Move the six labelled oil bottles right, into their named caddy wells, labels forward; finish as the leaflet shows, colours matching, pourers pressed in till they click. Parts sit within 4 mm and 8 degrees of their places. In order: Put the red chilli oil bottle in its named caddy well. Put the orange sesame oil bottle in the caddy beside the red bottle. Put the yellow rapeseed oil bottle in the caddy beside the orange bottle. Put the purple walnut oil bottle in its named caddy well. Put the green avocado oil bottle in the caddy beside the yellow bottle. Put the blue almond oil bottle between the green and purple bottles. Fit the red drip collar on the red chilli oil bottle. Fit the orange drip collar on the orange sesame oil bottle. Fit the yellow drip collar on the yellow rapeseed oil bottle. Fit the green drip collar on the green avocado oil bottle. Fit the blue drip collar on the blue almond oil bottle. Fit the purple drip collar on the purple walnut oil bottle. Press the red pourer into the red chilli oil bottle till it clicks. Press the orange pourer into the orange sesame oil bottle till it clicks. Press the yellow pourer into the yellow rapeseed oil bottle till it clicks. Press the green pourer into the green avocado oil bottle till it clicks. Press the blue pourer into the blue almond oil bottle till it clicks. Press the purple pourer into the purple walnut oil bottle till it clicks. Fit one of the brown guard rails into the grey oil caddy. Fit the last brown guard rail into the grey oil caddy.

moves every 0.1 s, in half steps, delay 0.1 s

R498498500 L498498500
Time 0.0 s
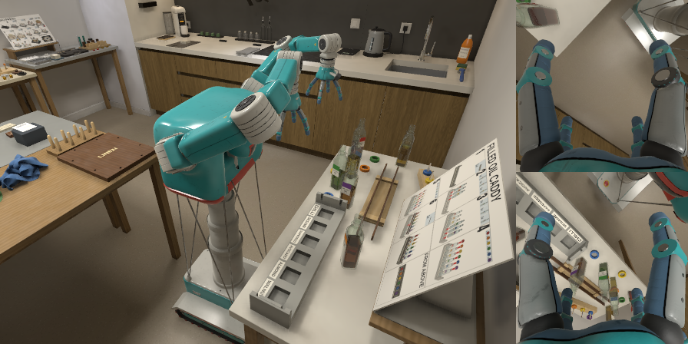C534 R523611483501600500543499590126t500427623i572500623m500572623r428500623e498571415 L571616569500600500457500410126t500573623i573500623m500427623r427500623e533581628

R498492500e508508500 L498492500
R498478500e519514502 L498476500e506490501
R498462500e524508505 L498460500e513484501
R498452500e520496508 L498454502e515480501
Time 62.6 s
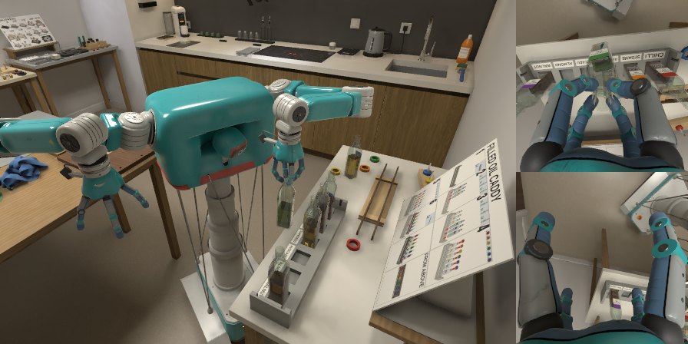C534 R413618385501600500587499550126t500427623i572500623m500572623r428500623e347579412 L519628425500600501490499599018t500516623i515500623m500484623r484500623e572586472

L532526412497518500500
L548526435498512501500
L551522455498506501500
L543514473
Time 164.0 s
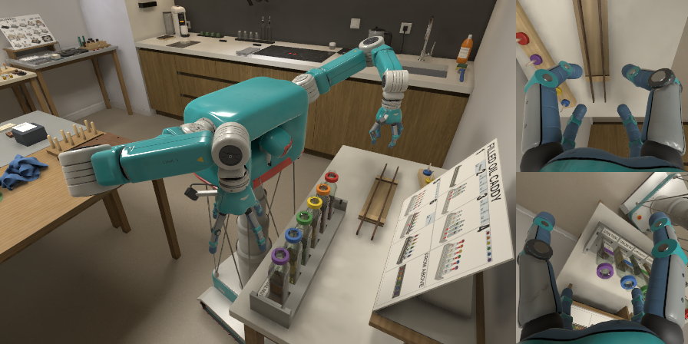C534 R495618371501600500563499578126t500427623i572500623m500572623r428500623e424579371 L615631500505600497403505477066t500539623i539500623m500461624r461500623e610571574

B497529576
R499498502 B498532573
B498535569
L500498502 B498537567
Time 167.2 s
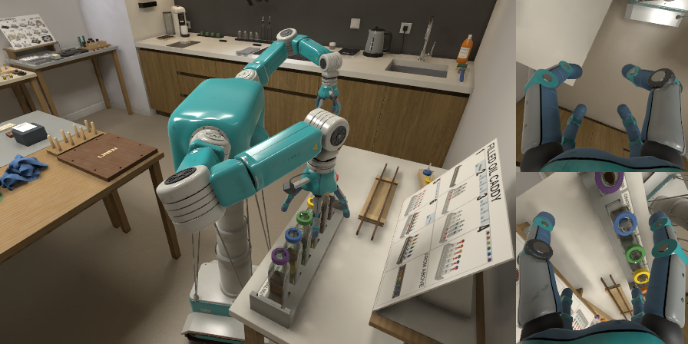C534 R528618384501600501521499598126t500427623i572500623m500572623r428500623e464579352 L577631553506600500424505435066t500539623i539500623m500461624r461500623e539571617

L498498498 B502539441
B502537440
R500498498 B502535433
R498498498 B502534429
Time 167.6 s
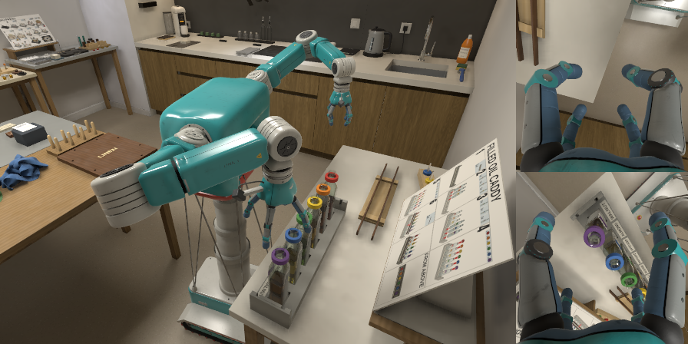C534 R502618376501600500540499592126t500427623i572500623m500572623r428500623e433579358 L585631532506600499412505452066t500539623i539500623m500461624r461500623e561571602

L498496500 B503531428
B503529428
R502498500 B503528418
B504526414
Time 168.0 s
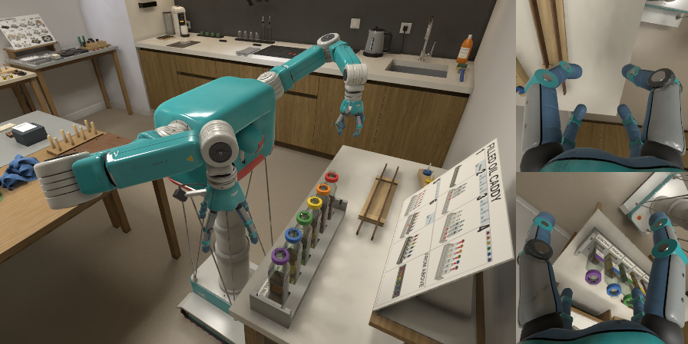C534 R473618374501600500559499580126t500427623i572500623m500572623r428500623e402579371 L588631507505600498404504472066t500539623i539500623m500461624r461500623e581571581

B503524416
B501522412
R498498501 L497498499 B501520415
B500517424
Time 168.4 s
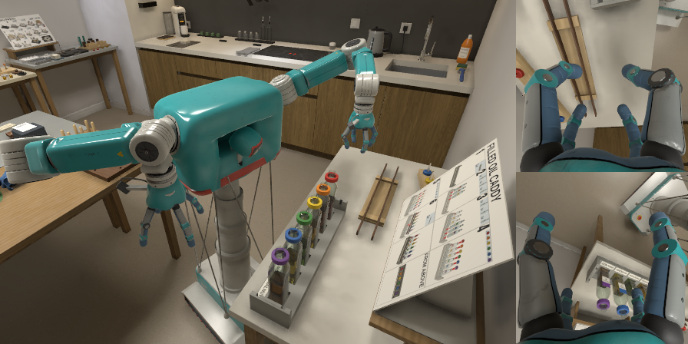C534 R444618377501600500577499564126t500427623i572500623m500572623r428500623e374579391 L587630480505600497400505496066t500539623i539500623m500461624r461500623e598571553

B499515425
B498513429
B497511435
B497508444
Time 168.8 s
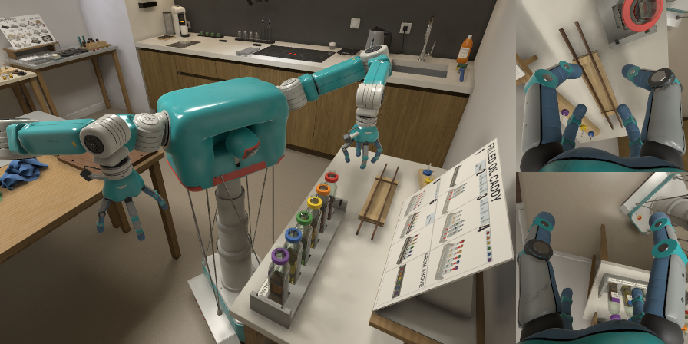C534 R420618386501600500588499547126t500427623i572500623m500572623r428500623e354579414 L581631456504600496401505516066t500539623i539500623m500461624r461500623e606571526

R500498500 L501498502 B498507451
B498505457
B498504463
R500498500 L499498501 B498503471
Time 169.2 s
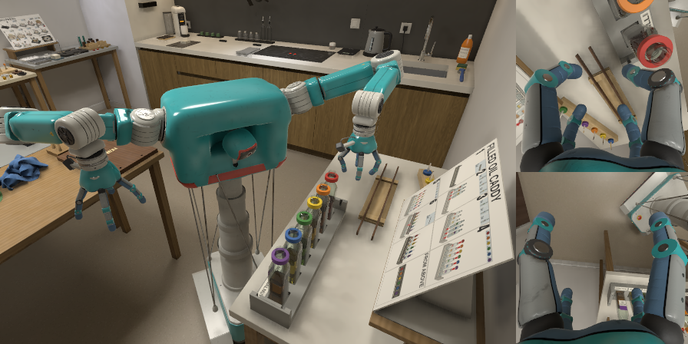C534 R406618393501600499594499535126t500427623i572500623m500572623r428500623e345579430 L575631443503600495404505529066t500539623i539500623m500461624r461500623e609571509

L500498503 B499501480
B499501489
R503496500
hold
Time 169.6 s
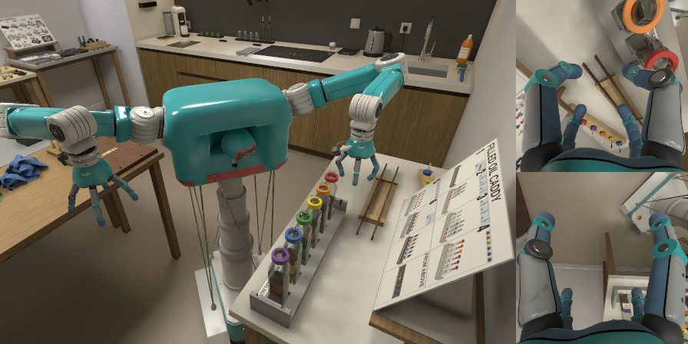C534 R403618396501600500595499532126t500427623i572500623m500572623r428500623e342579436 L573631439503600495406505533066t500539623i539500623m500461624r461500623e609571504

L499496504
hold
hold
R499498502
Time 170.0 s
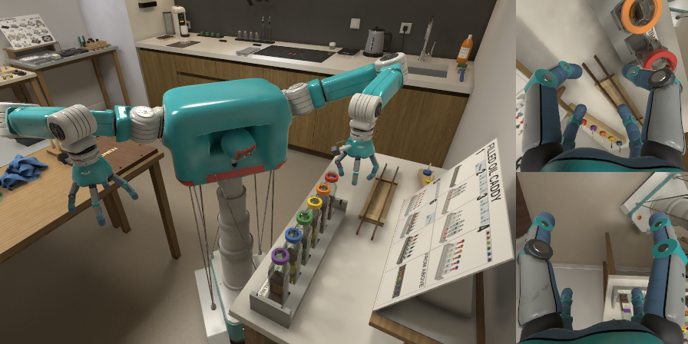C534 R403618396501600500595499532126t500427623i572500623m500572623r428500623e342579435 L573631440503600495406505533066t500539623i539500623m500461624r461500623e609571504

hold
R499498502
hold
hold
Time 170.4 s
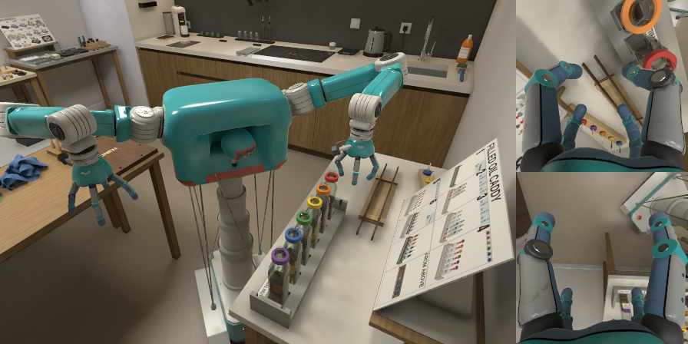C534 R402618396501600500595499532126t500427623i572500623m500572623r428500623e342579435 L573631440503600495406505533066t500539623i539500623m500461624r461500623e609571504

L511492506
L524488512
L546482520500496500500
L567480526500492500500
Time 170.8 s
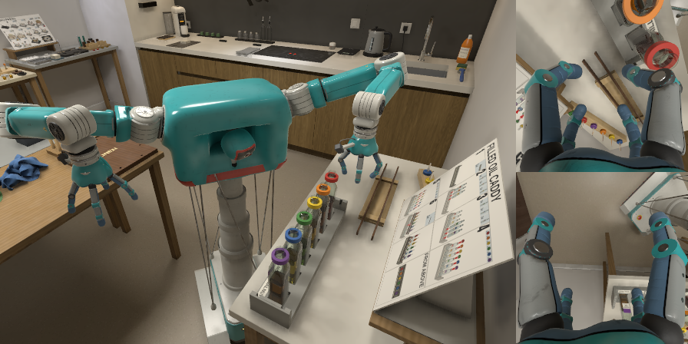C534 R402618396501600500595499532126t500427623i572500623m500572623r428500623e342579435 L579629442503600495405505532066t500539623i539500623m500461624r461500623e610571509

L590484530502484501500
L607494531502476501500
L614508529502468501500
L612522524502464501500
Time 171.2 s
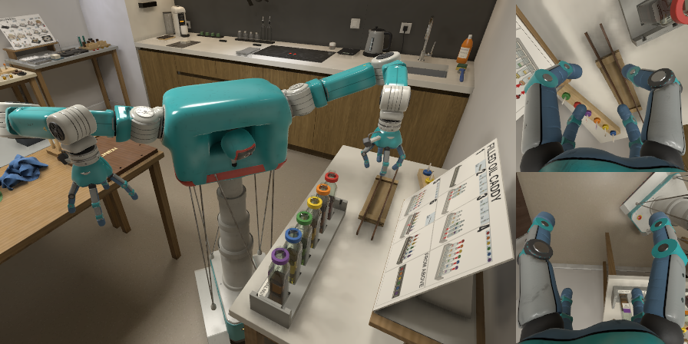C534 R402618396501600500595499532126t500427623i572500623m500572623r428500623e342579436 L600628448503600496401503515066t500539623i539500623m500461624r461500623e612574522

L610532520502464501500
L607540518502464501500
L604548518502462501500
L603554517502462501500e504508493
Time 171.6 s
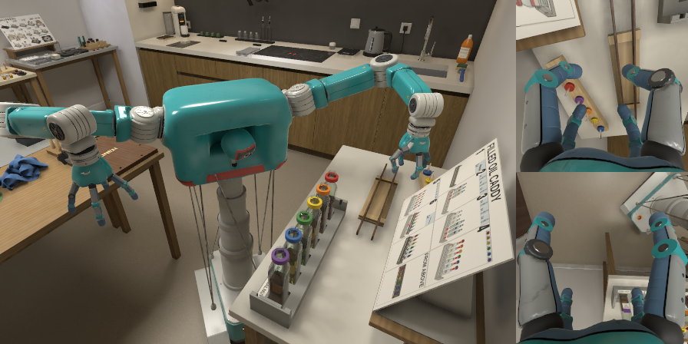C534 R402618396501600499595499532126t500427623i572500623m500572623r428500623e342579436 L624637453502600499401501487066t500539623i539500623m500461624r461500623e613578525

L596560512502464501500
L593566506500464500500
L594574505500468500500
L590572504500472500500
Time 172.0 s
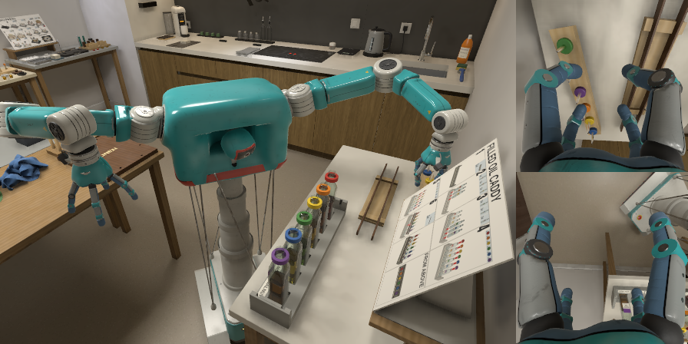C534 R402618396501600499595499532126t500427623i572500623m500572623r428500623e342579436 L645652454500600500408500462066t500539623i539500623m500461624r461500623e614582518

L580566503500480500500
L566554502500488500500
L546536501
L527522502
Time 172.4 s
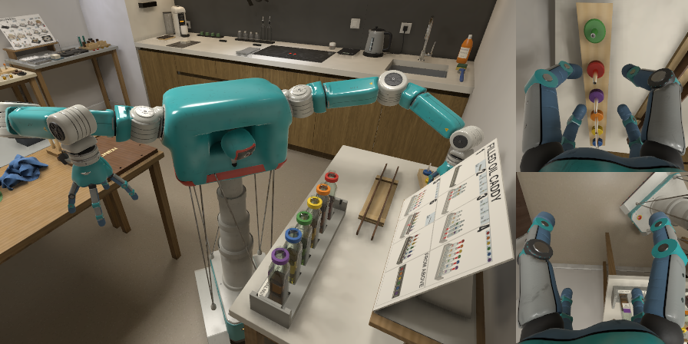C534 R403618396501600500595499532126t500427623i572500623m500572623r428500623e342579436 L660664455500600500412500452066t500539623i539500623m500461624r461500623e615589509

L513508500
hold
hold
hold
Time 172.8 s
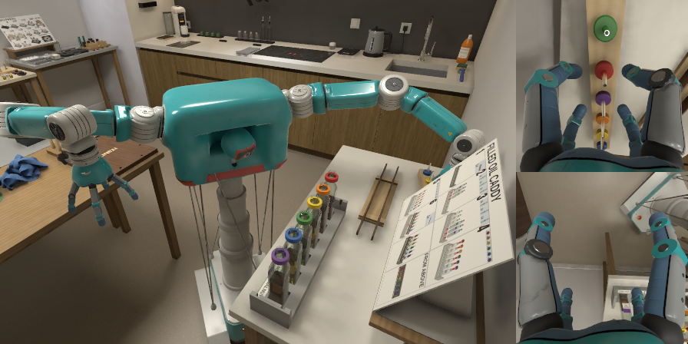C534 R402618396501600500595499532126t500427623i572500623m500572623r428500623e342579435 L661666455500600500412500452066t500539623i539500623m500461624r461500623e615591507

L497512503t500495500i495500500m500506500r505500500
L495530506
L495552503t500495500i495500500r505500500
L497564500t500494500i495500500m500506500r505500500
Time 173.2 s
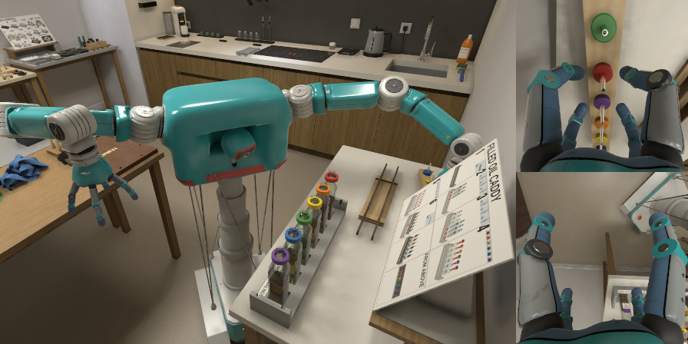C534 R402618396501600499595499532126t500427623i572500623m500572623r428500623e342579435 L661672456500600500412500452056t500535623i535500623m500465624r465500623e616593507

R499498502 L497558500t500494500i495500500m500506500r505500500
L499540502t500494500i495500500m500506500r505500500e500518484
L499520502t500494500i495500500m500506500r505500500
Lt500494500i495500500m500506500r505500500
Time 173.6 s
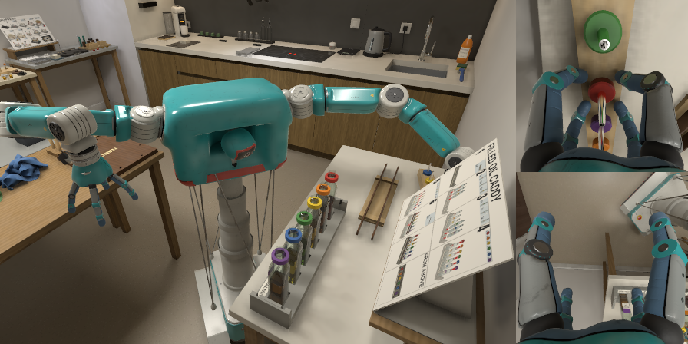C534 R402618396501600499595499532126t500427623i572500623m500572623r428500623e342579436 L661682456500600500412500452043t500528623i530500623m500471624r470500623e616598504

Lt500494500i495500500m500506500r505500500
Lt500494500i495500500m500506500r505500500
Lt500494500i495500500m500507500r505500500
Lt500494500i495500500m500506500r505500500
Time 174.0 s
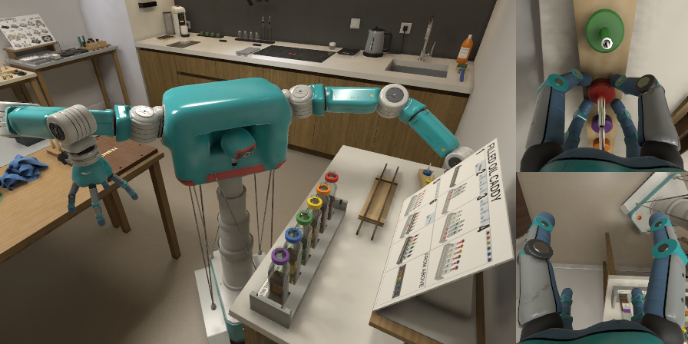C534 R402618396501600500595499532126t500427623i572500623m500572623r428500623e342579436 L661682456501600500412501452032t500521624i524500623m500476624r476500623e616598504

Lt500500499i495500500m500506500r506500500
Li495500500m500502499r506500500
L499500502t500496498i498500499m500504498r502500499
L499488502t500486495i486500493m500516493r514500493
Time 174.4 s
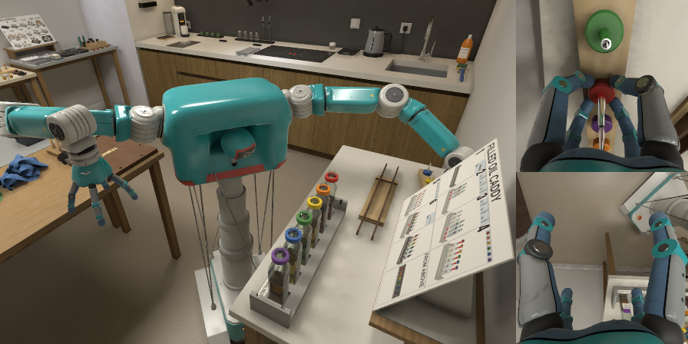C534 R402618396501600500595499532126t500427623i572500623m500572623r428500623e342579436 L661681456501600500412501452031t500521623i522500624m500477624r479500624e616597504

L499470502t500478489i473500484m500528484r526500484
L496436502t500474485i466500477m500536476r533500477
L487410503500504500500i467500478r532500478
L465400502500516500500
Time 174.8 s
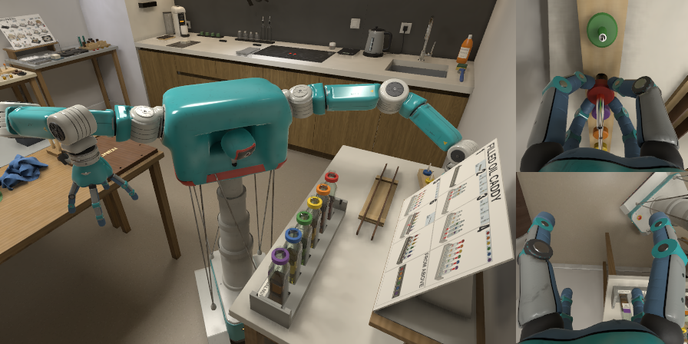C534 R402618396501600500595499532126t500427623i572500623m500572623r428500623e342579436 L659670456500600500411500453027t500518623i520500622m500478623r481500622e616591508

L439400504500528500500r531500480
L421410505500542500500
L410426506500554500500
L405440505500560503500
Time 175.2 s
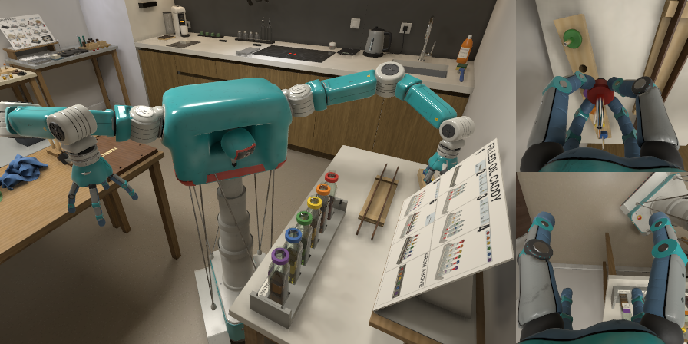C534 R402618396501600500595499532126t500427623i572500623m500572623r428500623e342579435 L644651456501600500402501481026t500518623i520500622m500478623r481500622e614581521

L404448507500562503500
L402452505500564500500
L399456503500564500500
L398462501502564501500
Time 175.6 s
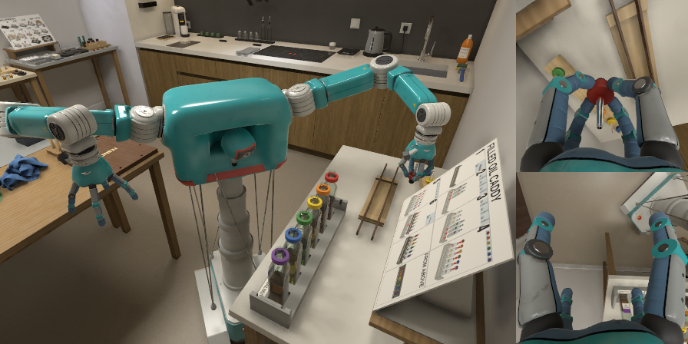C534 R402618396501600500595499532126t500427623i572500623m500572623r428500623e342579435 L622641457501600500404501529026t500518623i520500622m500478623r481500622e612578529

L399466500502564501500
L399468500502564501500
L396470500502562501500
L396472500502562501500
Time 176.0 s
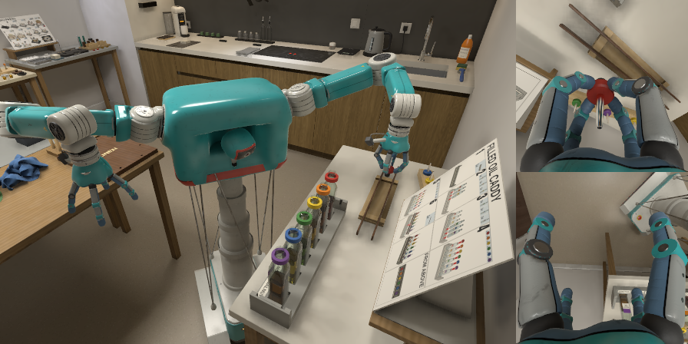C534 R402618396501600500595499532126t500427623i572500623m500572623r428500623e342579436 L600634456501600500428500570026t500518623i520500622m500478623r481500622e612576528

L395472499499562502500e496482473
L391476501499558502500
L387478503502550501500
L392486505502534501500
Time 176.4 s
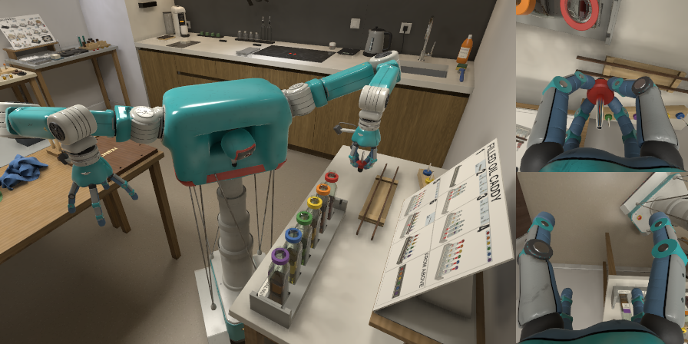C534 R402618396501600499595499532126t500427623i572500623m500572623r428500623e342579435 L576629456501600500464500593026t500518623i520500622m500478623r481500622e611573519

L405492505500522500500
L432496504
L456498503502504501500
L480498502
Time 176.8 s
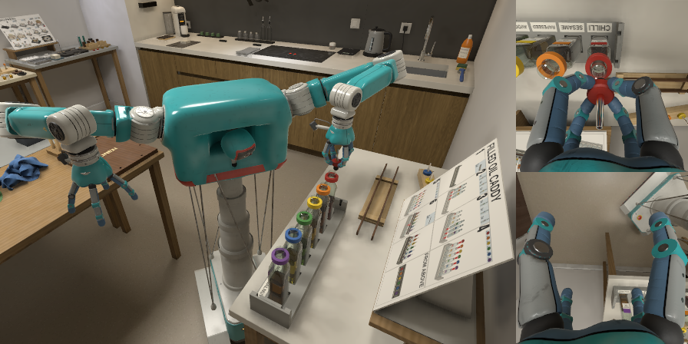C534 R402618396501600499595499532126t500427623i572500623m500572623r428500623e342579435 L560629457501600500474500597026t500518623i520500622m500478623r481500622e610570509

L496498502499500502500
hold
L499498502
hold
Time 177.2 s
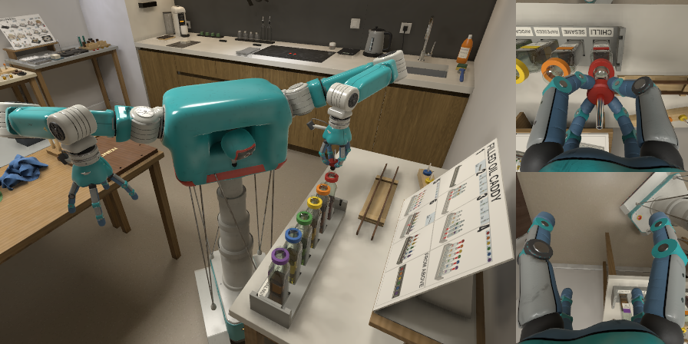C534 R402618396501600499595499532126t500427623i572500623m500572623r428500623e342579435 L560629457500600500474500597026t500518623i520500622m500478623r481500622e610570509

hold
L500500503
L500504503
L500506503
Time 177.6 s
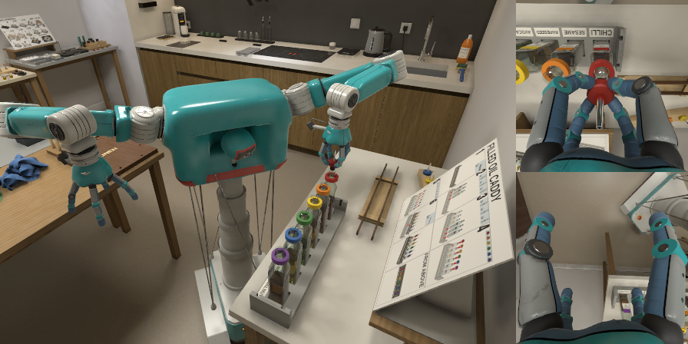C534 R402618396501600500595499532126t500427623i572500623m500572623r428500623e342579435 L560629457500600500474500597026t500518623i520500622m500478623r481500622e610570509

L499510502
L499516502t500477486i467499478m501536476r531499480e500500497
L502522501i467499478m501536476r530499480e500500497
L502524501i467499478m501535476r530499480
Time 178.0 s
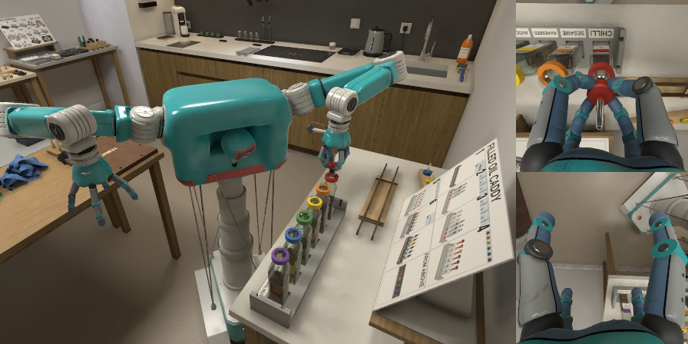C534 R402618396501600500595499532126t500427623i572500623m500572623r428500623e342579436 L560633457500600500474500597026t500518623i520500622m500478623r481500622e610570508

L499524502i467499478m501535476r531499480
L499520502i467499478m501535476r531499480
L500512500i467499478m502535477r531499480
L500512503i468499478m502535477r531499480
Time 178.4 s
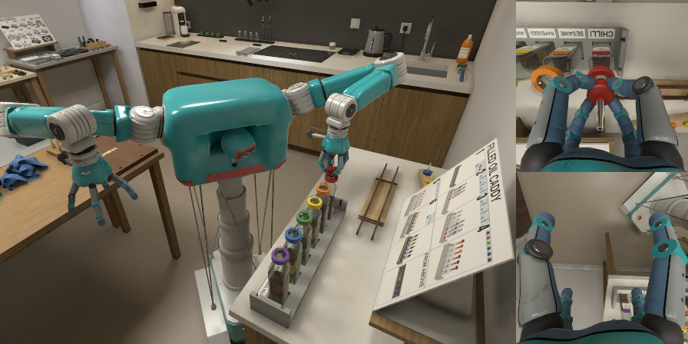C534 R402618396501600499595499532126t500427623i572500623m500572623r428500623e342579436 L559636457500600499474501597026t500518623i520500622m500478623r481500622e610572508

L502510501i468499478m502535477r531499480
L502504501t500476485i468500479r531500479
L499498502
L499492502
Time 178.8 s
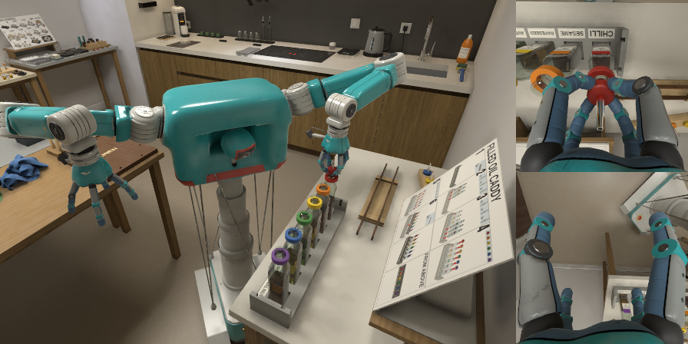C534 R402618396501600500595499532126t500427623i572500623m500572623r428500623e342579436 L560636457500600500474500597026t500518622i520500622m500478623r481500622e610572508

L500486500
L500486500
hold
L499492502
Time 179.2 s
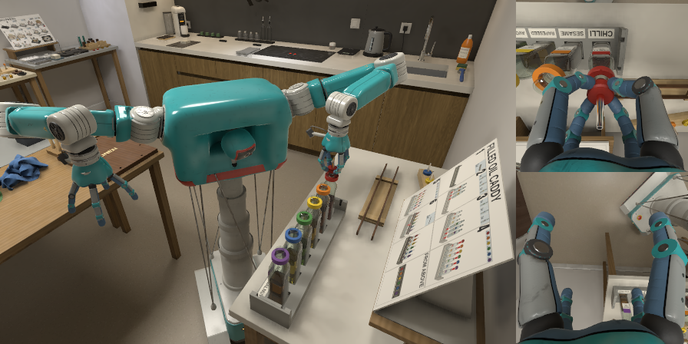C534 R402618396501600500595499532126t500427623i572500623m500572623r428500623e342579436 L560635457500600500474500597026t500518622i520500622m500478623r481500622e610571508

hold
hold
L499502502t500478487i470500481m500532480r529500482
L499508502t500490495i485500493m500516493r514500493
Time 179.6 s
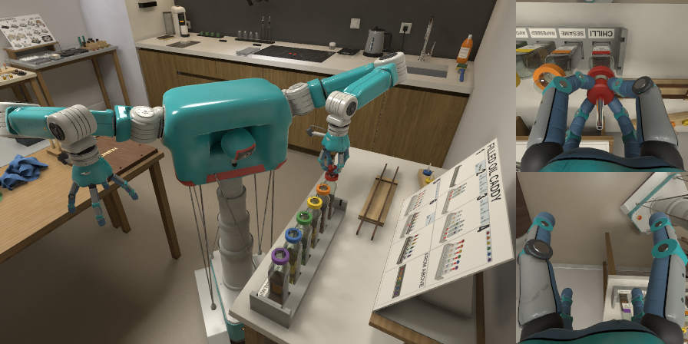C534 R402618396501600500595499532126t500427623i572500623m500572623r428500623e342579436 L559635457500600500474500597026t500518623i520500622m500478623r481500622e610571508

L499502502t500501500i500500501m500500501r500500501
L500494500t500502500i502500500m500499500r498500500
L500492500t500502500i502500500m500497500r498500500
L500490503t500503499i503500499m500497499r497500499
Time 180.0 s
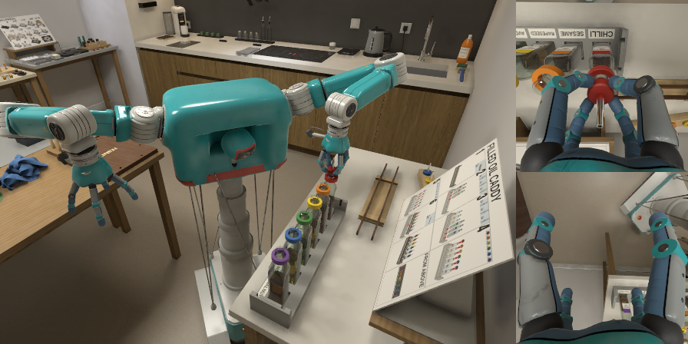C534 R402618396501600500595499532126t500427623i572500623m500572623r428500623e342579436 L559636457500600500474500597032t500521623i523500623m500476624r478500623e610571508

L500480503t500510500i509500500m500491499r490500500
L499466502t500518500i517500500m500485499r483500500
L500438500i514500500m500487500
L502414501r490500500
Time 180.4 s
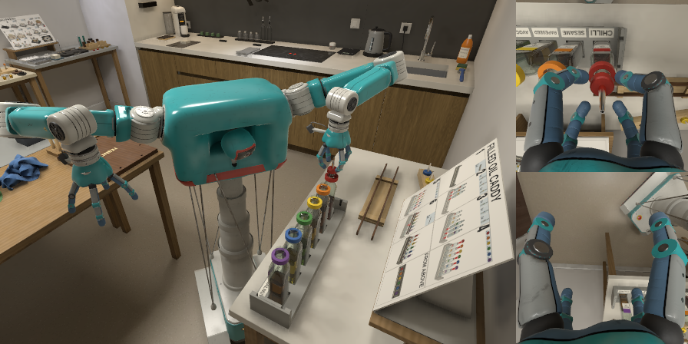C534 R402618396501600500595499532126t500427623i572500623m500572623r428500623e342579435 L560628457500600500474500597058t500536623i535500623m500464623r465500623e610569509

L516406506500498500500i504500500
L537412512500492500500e495486540
L568428517500482500500e500498560
L595448523500474500500e504514571
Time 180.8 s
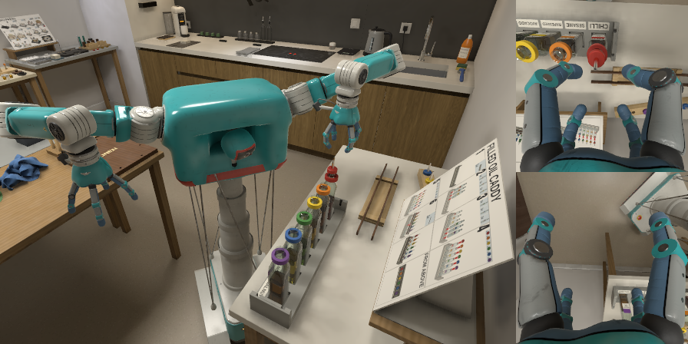C534 R402618396501600500595499532126t500427623i572500623m500572623r428500623e342579435 L568610459500600499468501595065t500539623i539500623m500461623r461500623e609567518

L609478528500462500500e506526572
L612504527501454498500
L608528526501446498500
L601544526500444500500
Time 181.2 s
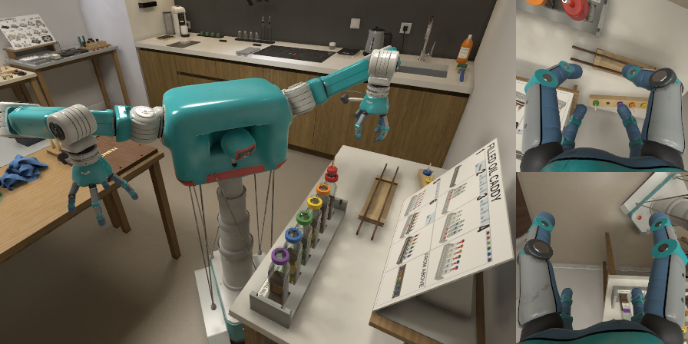C534 R402618396501600500595499532126t500427623i572500623m500572623r428500623e342579435 L592610465500600500439500579065t500539623i539500623m500461623r461500623e610573533

L595552523500444500500
L592558524501444498500
L590562522500442497500
L587564523498442499500
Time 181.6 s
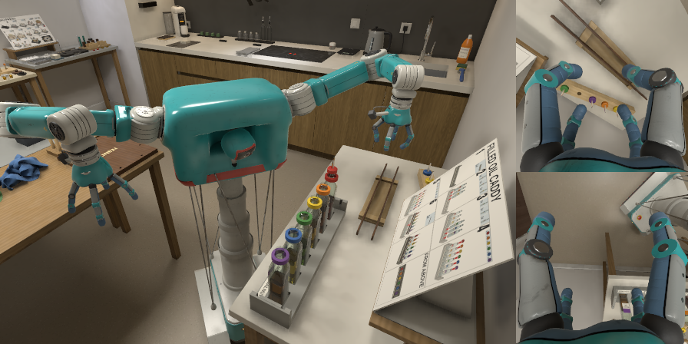C534 R402618396501600500595499532126t500427623i572500623m500572623r428500623e342579436 L612623470500600500411500546065t500539623i539500623m500461623r461500623e609577542

L588564526498444499500
L589562527500444500500
L589560527500444500500
L589560527498444499500
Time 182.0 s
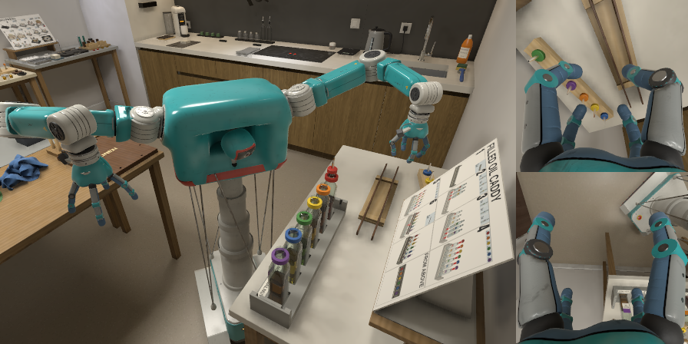C534 R402618396501600499595499532126t500427623i572500623m500572623r428500623e342579436 L632637476499600500400499505065t500539623i539500623m500461623r461500623e608578544

L591562525498444499500
L591564525500446500500
L595568523500452500500
L597570523501460498500
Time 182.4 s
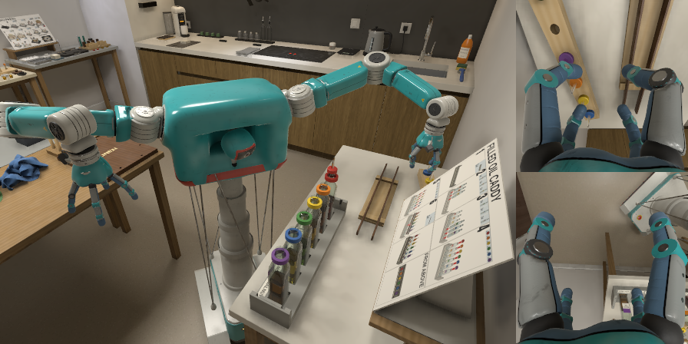C534 R402618396501600499595499532126t500427623i572500623m500572623r428500623e342579436 L652651481499600500406499466065t500539623i539500623m500461623r461500623e611580538

L589564521500472497500e517518444
L576556518498484499500e517522442
L555536512498494499500e513520453
L534524510
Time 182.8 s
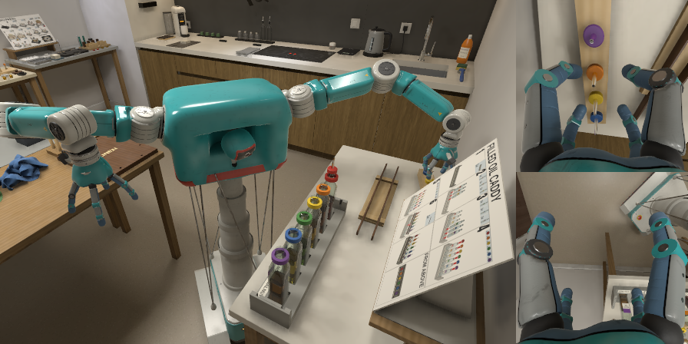C534 R402618396501600499595499532126t500427623i572500623m500572623r428500623e342579436 L668664485500600500412500453065t500539623i539500623m500461623r461500623e614585526

L515510504
hold
hold
hold
L499512502t500496500i496500500m500504500r504500500
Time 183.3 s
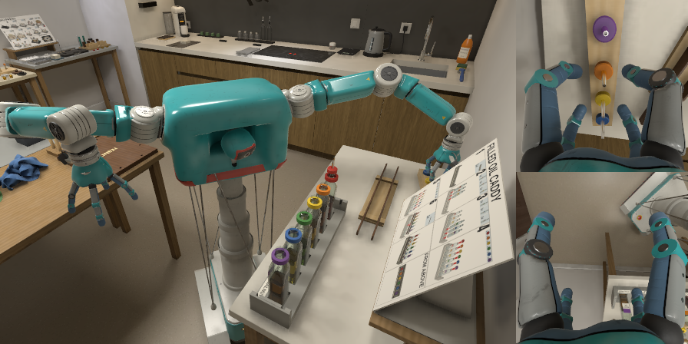C534 R402618396501600500595499532126t500427623i572500623m500572623r428500623e342579436 L670665486500600500412500453065t500539623i539500623m500461623r461500623e615586525

L497530503500498500500i495500500m500505500r505500500
L496550505t500495500i495500500m500505500
L497564503t500495500i495500500m500505500r505500500
L499556502i495500500m500505500r505500500
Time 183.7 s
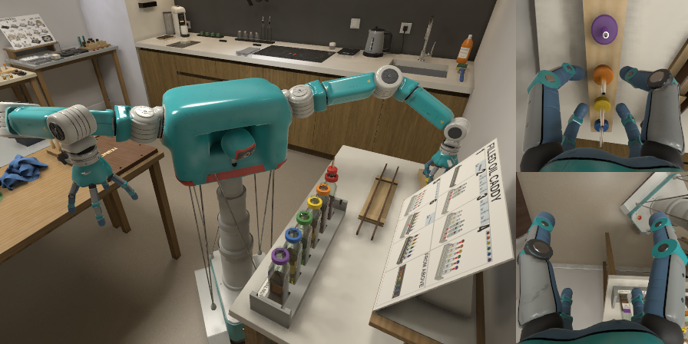C534 R402618396501600500595499532126t500427623i572500623m500572623r428500623e342579436 L670674486500600500412500452057t500535623i535500623m500465623r465500623e616590522

L499540502t500496500i495500500m500505500r505500500
L499518502t500496500i495500500m500505500r505500500
Lt500496500i495500500m500505500r505500500
L500498500t500496500i495500500m500505500r505500500
